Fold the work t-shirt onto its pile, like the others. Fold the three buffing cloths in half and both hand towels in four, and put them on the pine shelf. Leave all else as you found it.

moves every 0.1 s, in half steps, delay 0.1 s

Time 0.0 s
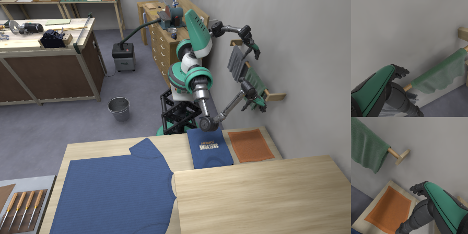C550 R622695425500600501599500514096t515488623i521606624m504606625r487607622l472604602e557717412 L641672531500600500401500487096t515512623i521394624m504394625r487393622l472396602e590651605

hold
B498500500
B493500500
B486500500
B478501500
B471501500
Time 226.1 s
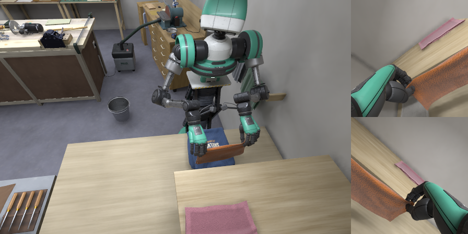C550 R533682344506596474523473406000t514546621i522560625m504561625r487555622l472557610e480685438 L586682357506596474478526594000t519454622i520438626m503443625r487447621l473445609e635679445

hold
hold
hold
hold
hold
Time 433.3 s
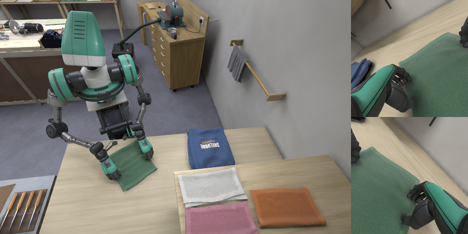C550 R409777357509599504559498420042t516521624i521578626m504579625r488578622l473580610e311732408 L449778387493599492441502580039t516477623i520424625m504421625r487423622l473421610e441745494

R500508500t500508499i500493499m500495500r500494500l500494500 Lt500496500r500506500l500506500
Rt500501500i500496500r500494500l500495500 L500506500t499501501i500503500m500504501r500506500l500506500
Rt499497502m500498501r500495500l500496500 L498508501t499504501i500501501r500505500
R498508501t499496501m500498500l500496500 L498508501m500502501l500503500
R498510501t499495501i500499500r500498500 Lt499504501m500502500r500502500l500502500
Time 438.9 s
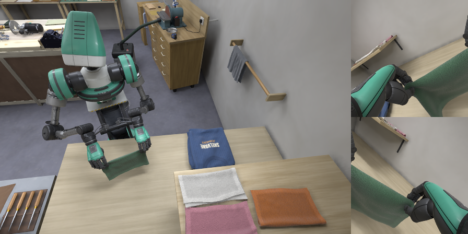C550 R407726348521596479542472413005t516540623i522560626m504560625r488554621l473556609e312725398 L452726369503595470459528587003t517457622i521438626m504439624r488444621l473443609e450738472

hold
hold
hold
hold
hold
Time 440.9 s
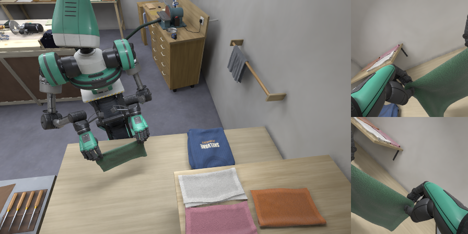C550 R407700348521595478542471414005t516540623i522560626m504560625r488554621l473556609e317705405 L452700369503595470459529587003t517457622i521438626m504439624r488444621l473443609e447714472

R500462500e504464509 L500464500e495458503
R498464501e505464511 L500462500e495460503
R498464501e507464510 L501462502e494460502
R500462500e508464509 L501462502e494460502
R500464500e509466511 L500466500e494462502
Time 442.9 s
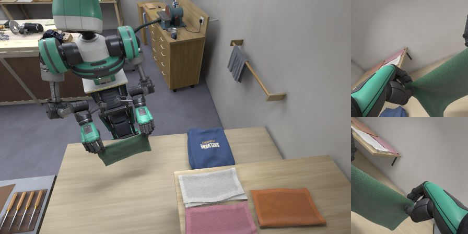C550 R416685349521595478540471413005t516540623i522560626m504560625r488554621l473555609e329690413 L461685370503595470461529587003t517457622i521438626m504439624r488444621l473443609e453696474

B510542490
B510546489
B511550487
B512554486
B513558485
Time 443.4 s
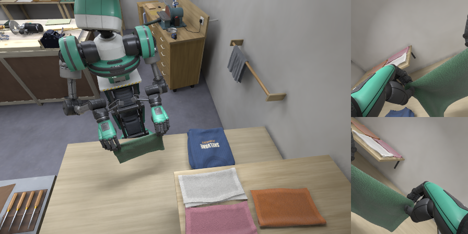C550 R435685353520595477536471411005t516540623i522560626m504560625r488554621l473555609e350690420 L481685372502595470465529589003t518457622i521438626m504439624r488444621l473443609e477696476

B514561484
B515563484
B515565484
B516566483
B516568482
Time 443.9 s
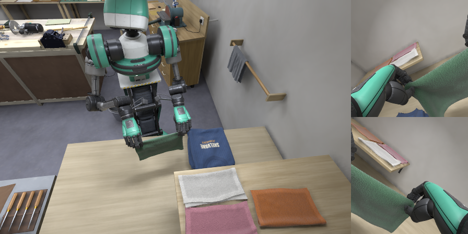C550 R462685356518595476530471409005t515540623i522560626m504560625r488554621l473555609e380690429 L509685372500595470470529591003t518457622i521438626m504439624r488444621l473443609e510696477

B516569482
B516569482
B516569483
B516569483
B516567483
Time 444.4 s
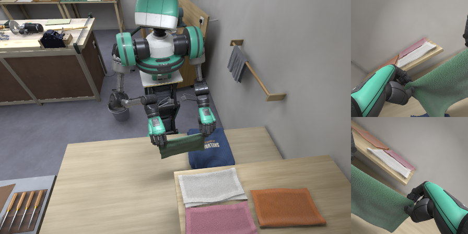C550 R491685358516595475524471407005t515540623i522560626m504560625r488554621l473555609e415690436 L540685371498595470476529593003t518457622i521438626m504440624r488444621l473443609e547696475

B515565483
R497500499502500499500 B515564483
B514562484
Ri498482493 B513559485
B513555486
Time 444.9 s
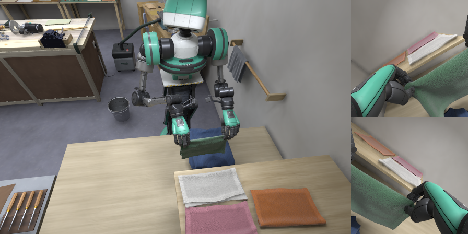C550 R519685358515595474518472406005t515540623i522560626m504560625r488554621l473555609e448690440 L568685368496595470482529594003t518457622i521438626m504440624r488444621l473443609e582696471

B512552487
Lr500501500 B511548488
B510544489
B509539490
B508534491
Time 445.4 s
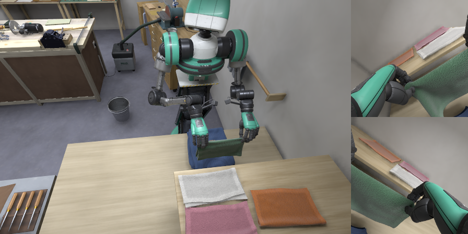C550 R540685357514595474514472405005t514540623i521559626m504560625r488554621l473555609e473690442 L589685364494595470486529595003t518457622i521438626m504440624r488445621l473443609e609696466

B507529492
Rm500491496 B505524494
Lm500506498 B504519495
B503513497
Rt505525488 Lt500479490 B502507498
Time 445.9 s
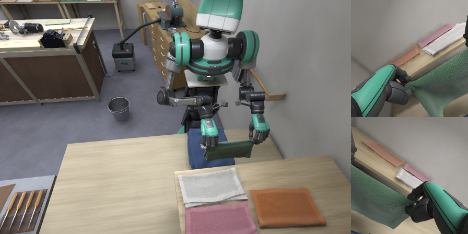C550 R550685356513595473512472405005t514540623i521559626m504560625r488554621l473555609e487690443 L600685362493595470489529595003t518457622i521438626m504440624r488445621l473443609e624696463

hold
Lm501506497
Li499518493m501507497
hold
hold
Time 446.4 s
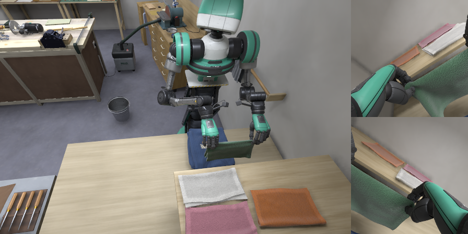C550 R550685356513595473511472405005t514540623i521559626m504560625r488554621l473555609e489690443 L600685361494595471489529595002t519457622i521438626m504440624r488445621l473443609e626696463

L503500501
hold
hold
hold
hold
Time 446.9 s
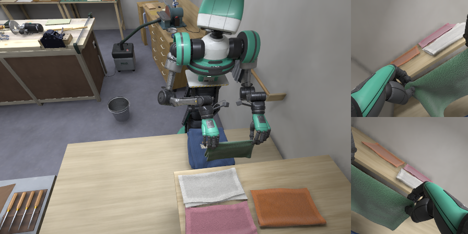C550 R551685356513595473511472405005t514540623i521559626m504560625r488554621l473555609e489690443 L600685361493595470489529595002t518457622i521438626m504440624r488445621l473443609e626696463

hold
hold
hold
hold
hold
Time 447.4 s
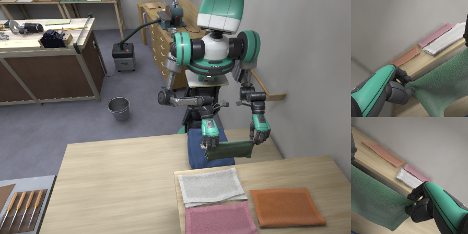C550 R551685356513595473511472405005t514540623i521559626m504560625r488554621l473555609e489690443 L600685361493595470489529595002t518457622i521438626m504440624r488445621l473443609e626696463

hold
hold
hold
hold
hold
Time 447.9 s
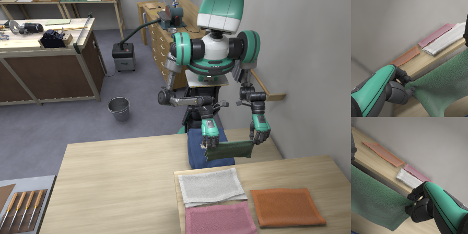C550 R551685356513595473511472405005t514540623i521559626m504560625r488554621l473555609e489690443 L600685361493595470489529595002t518457622i521438626m504440624r488445621l473443609e626696463

hold
hold
R503488501497500499500 L503488501497500499500e509496496
R507474500494500499500 L507474500494500499500e522492493
R512462497490500499500 L513460498490500499500e533486488
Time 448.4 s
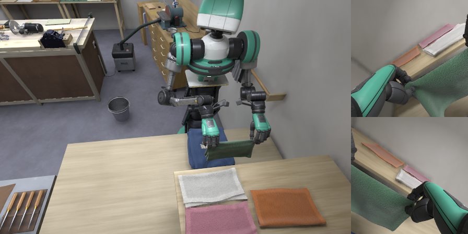C550 R551683356513595472511470405005t514540623i521559626m504560625r488554621l473555609e489690443 L600683361494595469489530595002t518457622i521438626m504440624r488445621l473443609e626696463

R516452495487500499500 L517452496487500499500e541484485
R519450492487500499500 L519450492487500499500e532484486
R522450490484500498500 L521450491487500499500e518488488
R523452487484500498500 L524452489486498500500
R525456486484498498500 L527456487484498498500
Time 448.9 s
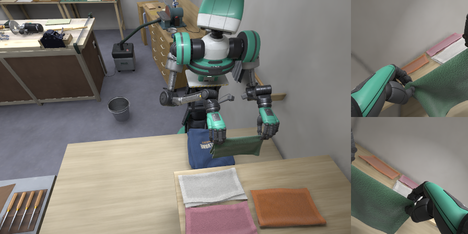C550 R556671353514591461511459409004t514540623i521559626m504560625r488554621l473555609e492688438 L605671359495591459489541591002t519456622i521438626m504440624r488445621l473443609e634692459

R530460483484498498500 L531458482484500498500
R533464478484500498500 L535464480484500498500
R537468476484500498500r500499500 L538468478484500498500
R540472474486500497500e513480477 L540472476486500500500
R539474472486500497500e505472471 L540474474487500499500
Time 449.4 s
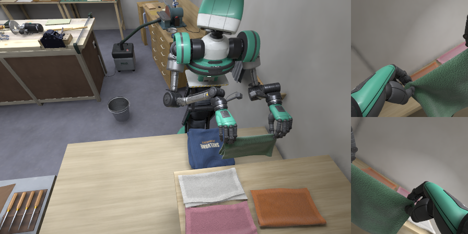C550 R565661347516584449511447416004t514541623i521559626m504560625r488553622l473555609e499685433 L615660353497584446490553584002t519456622i521438626m504440625r488445621l473443609e638690458

R536476471487500499500e511474473 L538476470489500498500
R537480469489500498500e512472475 L540478469487500499500
R539482468489500498500e509468473 L539480468487500499500
R537484466487500499500e506466472 L540484466487500499500
R536488464487500499500e507466474 L538488463487498499500
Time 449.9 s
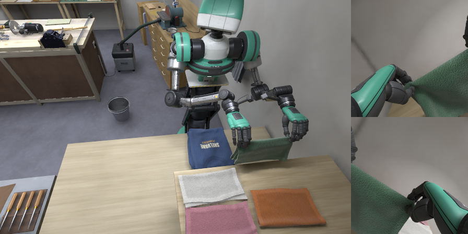C550 R576655338517578440510438422004t514541623i521559626m504560625r488553621l473555609e502677426 L625655344498578438491562578002t519456621i521437626m504440625r488445621l473443609e642687456

R533492459487500499500e506466477 L534492461487498499500
R529496457486500497500e508468480 L532496458487500499500
R527500454489500498500e516474485 L531498456487500499500
R524500453489500498500t504524489 L528498455487500499500
R524502453489500498500 L527500454490500499500
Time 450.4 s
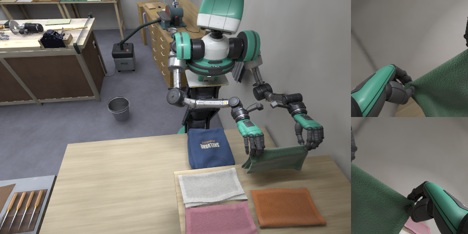C550 R585653326518571432509430429003t515541622i521559626m504560625r488553621l473555609e505668420 L635653332499571429491570571002t519455621i521437626m504440625r488445621l473443609e644684453

R523502451489500498500 L526500452490500499500
R519502449492500498500 L523502451490500499500
R516502449492500498500 L519502452490498499500
R512502449489500498500 L515500450489498498500
R509504448489500498500 L514502448489500498500
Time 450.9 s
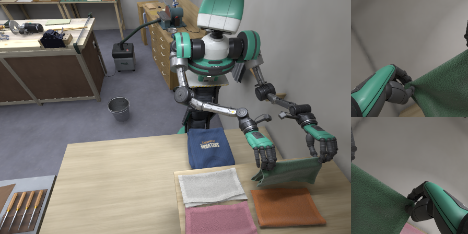C550 R592653313519564426508424436003t515542623i521559626m504560625r488553621l473555609e515663418 L641654319500565424492576564002t519455621i521437626m504440625r488445621l473443609e644679448

R508510447492500498500e535462491 L511508447490500499500
R507512448492500498500e535454491 L508512450491500501500
R501512458492500498500e533462495 L504512459493500500500
R497510471e528470499 L503508472494500499500
R496504486e514482500 L501504487
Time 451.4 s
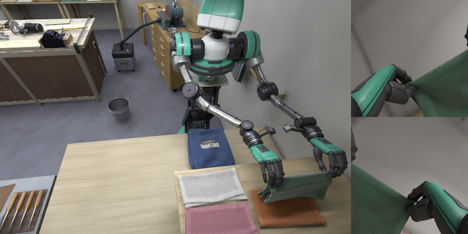C550 R594656300520558421508419442003t515542623i521559626m504560625r488553621l473555609e525653416 L643656305500559419493581559002t519455621i521437626m504440625r488445621l473443609e642671440

Re503494498 L499500498
hold
hold
hold
hold
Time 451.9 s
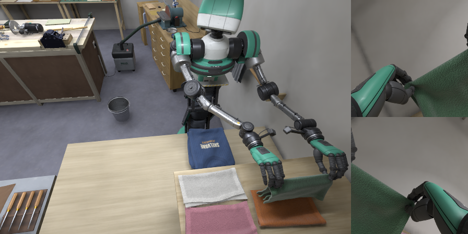C550 R594656299520558421508419442003t515542623i521559626m504560625r488553621l473555609e527650416 L643656304500558419493581558002t519455621i521437626m504440625r488445621l473443609e641670439

hold
hold
hold
hold
R497500499
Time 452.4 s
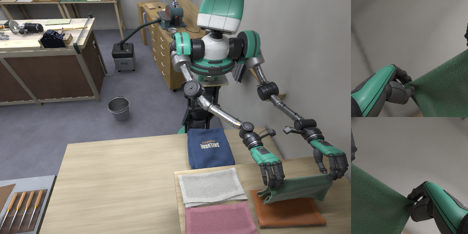C550 R594656299520558421508419442003t515542623i521559626m504560625r488553621l473555609e527650416 L643656304500558419493581558002t519455621i521437626m504440625r488445621l473443609e641670439

hold
hold
hold
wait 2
R496502508 L499502510
R495506518 L497504521
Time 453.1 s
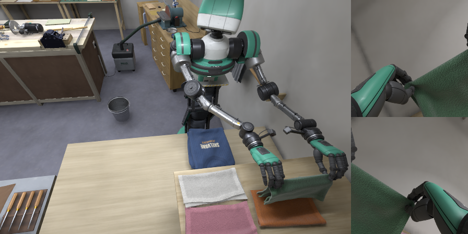C550 R594656298520558421508419442003t515542623i521559626m504560625r488553621l473555609e527650416 L643656304500558419493581558002t519455621i521437626m504440625r488445621l473443609e641670439

R493514529497502499500e460526497 L495510529
R491520537 L494514538
R492524539502500499500 L495520539
R493526536 L495524537
R492530532503500501500 L496528534503498501500
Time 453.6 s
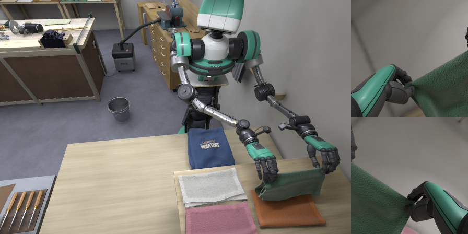C550 R593660306520558421507418443003t515542623i521559626m504560625r488553621l473555609e518658416 L642660312500558419493581558002t519455621i521437626m504440625r488445621l473443609e642678445

R494534530503500501500 L496532531
R494536528503500501500 L496536527504500499500
R495536525504502499500 L498536525
R496536524504502499500 L498536525503500501500
R498536525503500501500e483516507 L498536525504500502500
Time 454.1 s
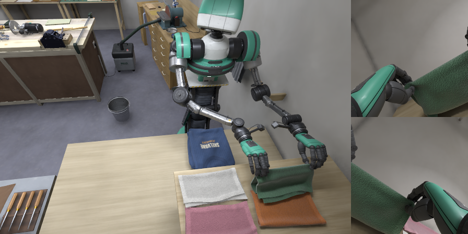C550 R591669314519560422507420440003t515542623i521559626m504560625r488553621l473555609e512665419 L641668320500560420493580560002t519455621i521437626m504440625r488445621l473443609e641685453

R496536527503500501500e481516508 L496536527506500501500
R494534528506500501500 L496534527
R496534527 L498532525503500501500
R496534527504500499500 L498534525504500499500
R496534527504500499500 L498534525504500499500
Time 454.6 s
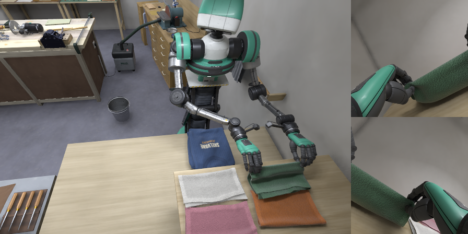C550 R590678321519563424507422438003t515542623i521559626m504560625r488553621l473555609e508670421 L640678327500563422492578563002t519455621i521437626m504440625r488445621l473443609e640691461

R496534524504500502500 L498534525504500502500
R499528520503500501500 L497526521503500501500
R498520516503500501500 L498518516503502501500
R498508508 L500510507
Rt504524488 L499504503500500500500
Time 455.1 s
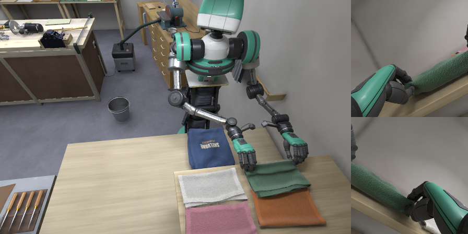C550 R590686327519565426508424435003t515542623i521559626m504560625r488553621l473555609e506675424 L639686333500565424492575565002t519455621i521437626m504440625r488445621l473443609e640694467

hold
hold
R498496501502500499500t504524489 L500496500t499484493i499518494m500506498
R499494503t503517493i500486495m501493498r499502500l500501500 L500494500503500501500t499487494i499516495m500505498
R499490503503498501500t501499499i500498498m501501499r499508500l499509500 L501492502506500501500t498494497i500512496m500503498r500497500l499498500
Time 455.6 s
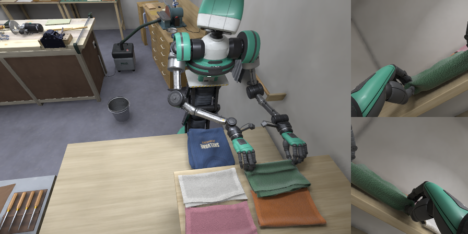C550 R590687327519566427508425434003t515542623i521559626m504560625r488553621l473555609e505675424 L639686334500565424492575565002t519455621i521437626m504440625r488445621l473443609e640694467

R501488504506498501500t500493501i500500499m501500500r500507500l500506500 L501490504t497503501i500506498m500501499r500495500l499496500
R500488507t500487502i499507500m500506500r501508500l500510500 L499488506503500501500t497516503i500497499m500494500r500492500l500489500
R498490508504500499500t500491501i500503500m500503500r500504500l500503500 L498490508504500499500t497512502i500500499m500499500r500495500l500494500
R498490508t500489500i500508500m499507500r500508500l500508500 L497490509504500499500t497515501i500493500m500493500r500492500l500492500
R499490510503500501500t500498500i500501500m500501500r500503500l500502500 L497490509t499505500i500498500m500499500r500497500l500498500
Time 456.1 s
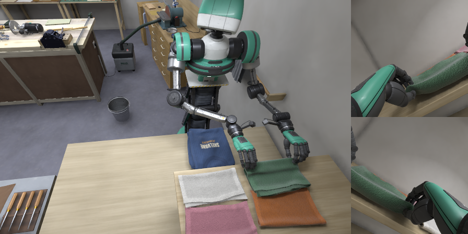C550 R589684329519568430508427432019t515530625i521564625m504564625r488562621l472565609e504674424 L639684335499568427491573568017t516468624i521437625m504436625r488438621l472434609e641694467

R498492508503500501500t500495500i500506500m500506500r500507500l500507500 L498492508503500501500t500506500i500493500m500493500r500493500l500494500
R498490508503500501500t500499500i500502500m500503500r500503500l500503500 L499492510503500501500t500501500i500498500m500498500r500497500l500498500
R498490508503500501500t500493500i500508500m500508500r500508500l500508500 L499490510503500501500t500506500i500493500m500493500r500492500l500493500
R499490510504500499500t500498500i500502500m500502500r500502500l500502500 L498492508504500499500t500502500i500498500m500498500r500497500l500497500
R499490510t500494500i500505500m500505500r500506500l500506500 L498492508t500506500i500494500m500494500r500494500l500494500
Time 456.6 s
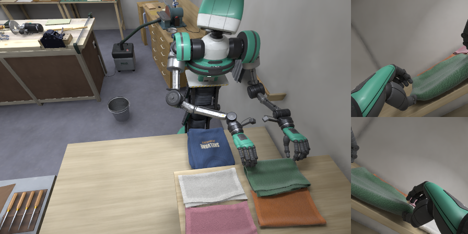C550 R589682331519570431509429430032t515524624i521570625m504571625r488571622l473573610e503674424 L638682337499570429491571570031t515476624i521430625m504430625r488430622l472428609e642694468

R497492509503500501500t500498500i500502500m500502500r500502500l500502500 L499492510503500501500t500502500i500498500m500498500r500498500l500498500
R497492509503500501500t500496500i500504500m500504500r500504500l500504500e492492496 L499492510t500505500i500496500m500496500r500496500l500496500
R498492508503500501500t500498500i500502500m500502500l500501500 L498492508503500501500t500502500r500498500l500498500
R498494508503500501500t500497500i500502500m500502500r500503500l500502500 L498492508503500501500t500503500i500497500m500497500r500498500l500497500
R499496506 Li500499500
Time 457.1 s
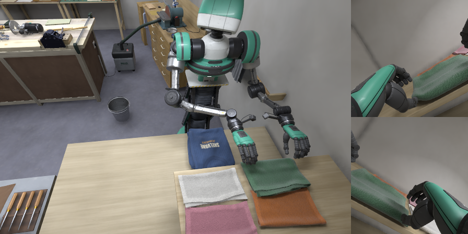C550 R588680334519572433509431428043t515518624i521576625m504576625r488576622l473578610e501673423 L638680340499572431491569572043t515482624i521424625m504424625r488423622l472422609e642694469

R499498503i500501500m500501500r500501500 L499498503r500499500l500499500
hold
hold
hold
R495494503503500501500i500501500m500501500l500501500 L497494499504500499500m500501500
R488488508504500502500t500498500i500502500m500502500r500501500l500502500 L496488498507500500500t501499500m500499500r500501500l500501500
